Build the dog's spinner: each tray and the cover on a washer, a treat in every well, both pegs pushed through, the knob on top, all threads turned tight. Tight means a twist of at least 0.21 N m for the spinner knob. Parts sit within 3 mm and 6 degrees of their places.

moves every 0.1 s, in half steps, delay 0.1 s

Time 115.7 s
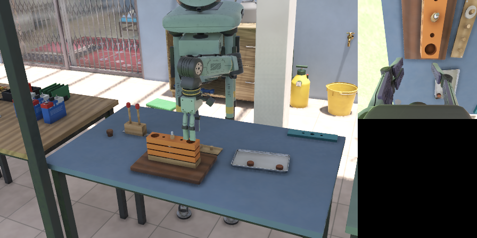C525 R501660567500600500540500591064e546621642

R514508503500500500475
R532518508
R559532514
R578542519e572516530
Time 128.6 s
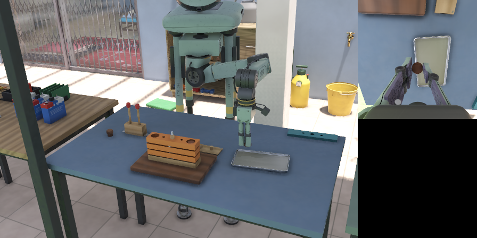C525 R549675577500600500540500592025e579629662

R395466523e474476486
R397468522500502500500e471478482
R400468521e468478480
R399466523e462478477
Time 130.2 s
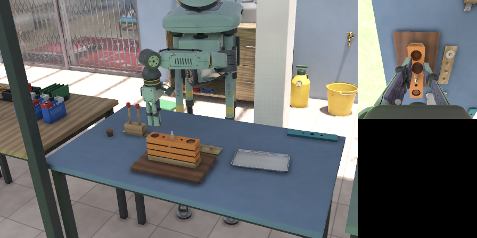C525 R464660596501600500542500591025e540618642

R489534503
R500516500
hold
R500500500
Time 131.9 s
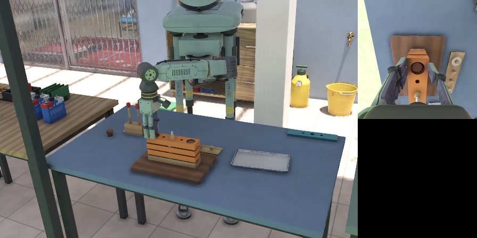C525 R462671596500600500542500591047e540623639

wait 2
R498494495
R496490486
R492492473
R492498464
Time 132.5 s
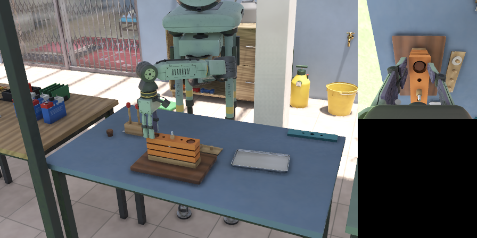C525 R461670594500600500542500591047e539623639

R495508472
R496514486
R498514495
R501510498
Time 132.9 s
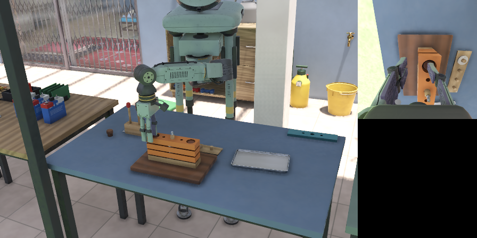C525 R460672589500600500542500591047e535625637

R500506500
R500502500
R502500501
hold
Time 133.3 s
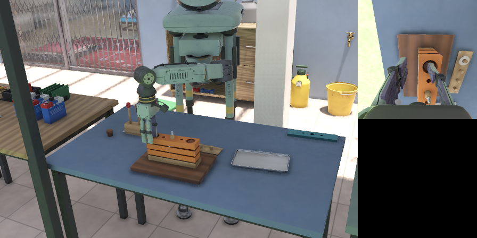C525 R460673589500600500542500591047e535626637

R503500499
hold
R500492500
R502482505
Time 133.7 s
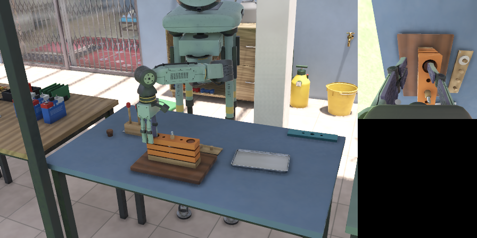C525 R460673589500600500542500591047e535626637

R505482521e513484509
R509488534e525482513
R509494534
R506496523
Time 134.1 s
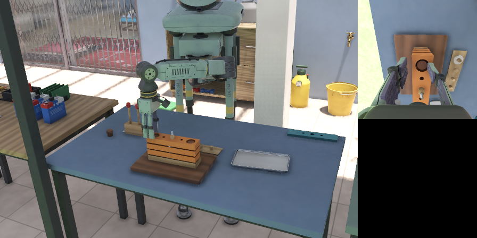C525 R461669594500600500542500591047e538623639

R502498513
hold
hold
hold
R504486505
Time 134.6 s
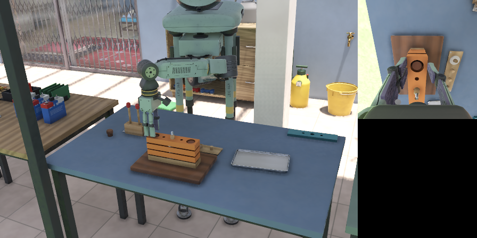C525 R462669596500600500542500591047e540623640

R512472516
R533468545500502500500e541478525
R553478570e569480537
R564490583500502500500e584488543
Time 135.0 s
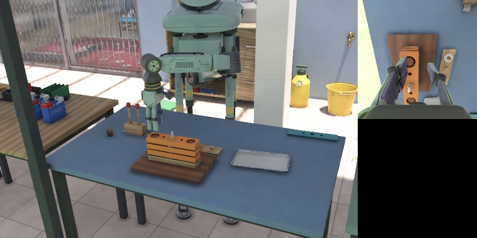C525 R467664603500600500543500590047e544620642

R566504588500504500508e584498546
R566526588e584510546
R559548580503502499500e576522541
R548572562e561530531
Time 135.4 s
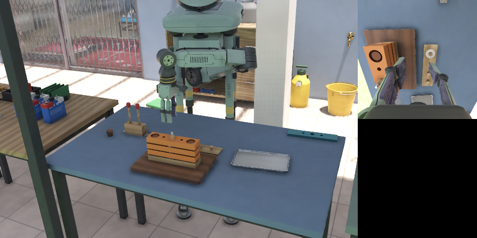C525 R480667621500600498544502590055e562619652

R535592549e550540520
R522594530503502499500e532540508
R512584516e519538499
R505564507e511528497
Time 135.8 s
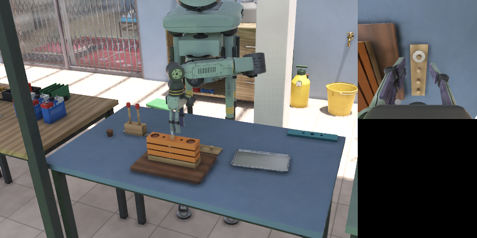C525 R487685630500600500546500589055e573626657

R501538503
R500516500
R500504500
hold
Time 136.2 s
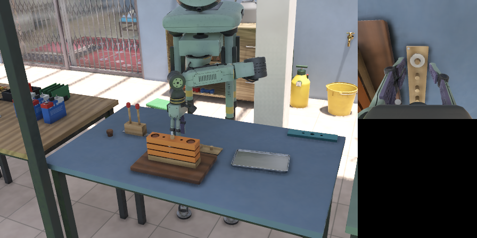C525 R487692630500600500546500589055e574631656

hold
R500510500
R499522502
R499532502
R500538500
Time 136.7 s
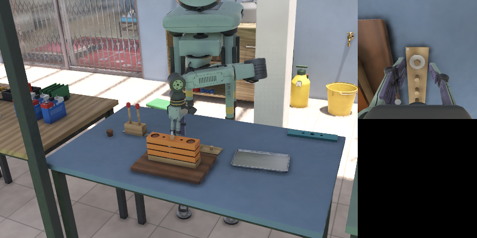C525 R487695630500600500546500589055e574632656

R500532500
R500520500
R500510500
hold
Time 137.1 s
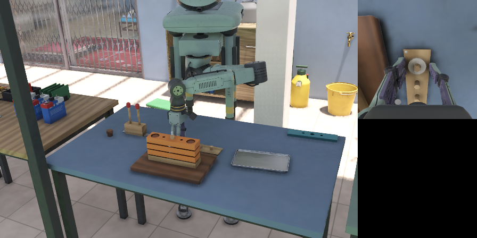C525 R487701630500600500546500589055e574635655

hold
hold
R500500500500500500482
hold
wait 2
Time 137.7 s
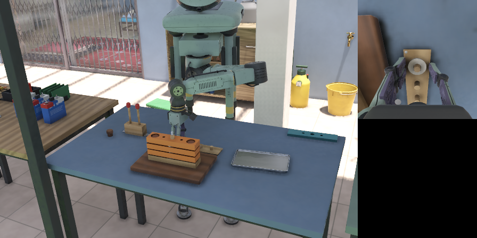C525 R487701630500600500546500589051e574636655

hold
hold
hold
hold
R500484500
